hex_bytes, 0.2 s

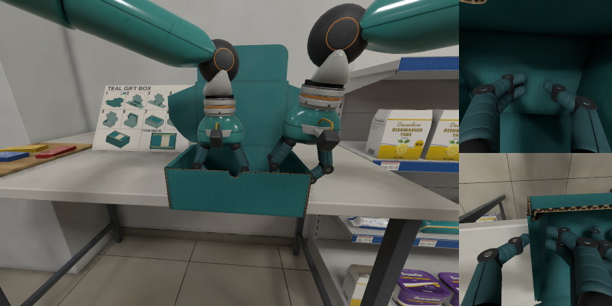R 126 154 299, -7 98 16, -99 -8 7, 22, tips 0 -16 143, 12 23 146, -12 22 146. L -17 174 332, 1 100 1, -100 1 9, 26, tips 0 21 143, 12 -22 145, -12 -22 145. Base. Head 5 18. Camera 192, 0 30 95, 100 0 0

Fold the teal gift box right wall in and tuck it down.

7FC7FE7E978D7F7809F4F80080E7F28007EC7FC8007EE7FD800800800800800800BC6800800800800800800800800800800800800800800
